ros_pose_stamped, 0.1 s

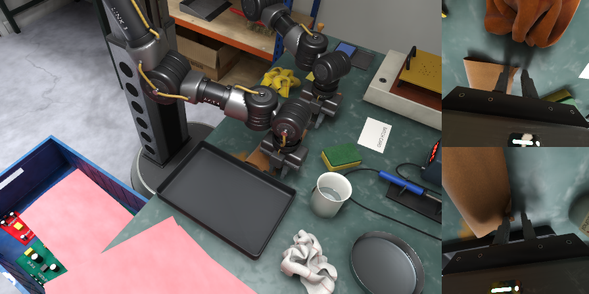R 501 -155 21, 0 0 -100, 100 -1 0, 25. L 502 71 20, 0 0 -100, 100 -1 0, 25. Base. Camera 637 -634 741, -35 51 -79, 83 56 0
right_pose: {position: {x: 0.5009, y: -0.1549, z: 0.0211}, orientation: {x: -0.710, y: -0.704, z: 0.000, w: 0.000}}
right_gripper: {position: 0.0245}
left_pose: {position: {x: 0.5024, y: 0.0714, z: 0.0203}, orientation: {x: -0.709, y: -0.705, z: 0.000, w: 0.001}}
left_gripper: {position: 0.0252}
base: {forward: 0.0000, left: 0.0000, turn_left: 0.000}

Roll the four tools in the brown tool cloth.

right_pose: {position: {x: 0.5040, y: -0.1545, z: 0.0313}, orientation: {x: -0.710, y: -0.704, z: -0.001, w: 0.000}}
right_gripper: {position: 0.0305}
left_pose: {position: {x: 0.5057, y: 0.0712, z: 0.0301}, orientation: {x: -0.709, y: -0.705, z: 0.000, w: 0.000}}
left_gripper: {position: 0.0302}
base: {forward: -0.0001, left: 0.0000, turn_left: 0.000}
